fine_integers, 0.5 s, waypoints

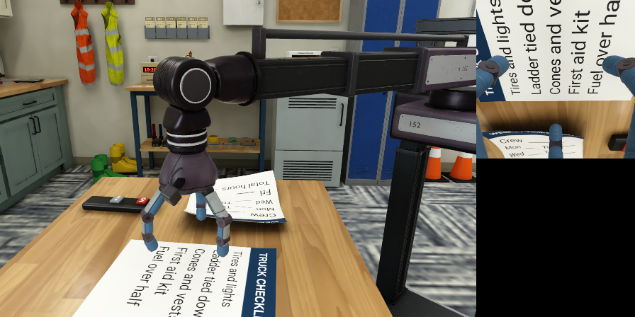R 854 -134 962, -3 -3 -100, 17 -99 2, 114, tips 0 -64 147, 55 32 146, -59 34 146. Camera 1148 289 1260, -65 -69 -31, -73 68 1
85361,-13367,96164,31072,2656,-497,11437,0,-6377,14682,5526,3183,14636,-5884,3412,14629

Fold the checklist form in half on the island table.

85335,-13435,96162,31077,2609,-458,12243,0,-6379,14678,5523,3210,14709,-6977,4080,14293
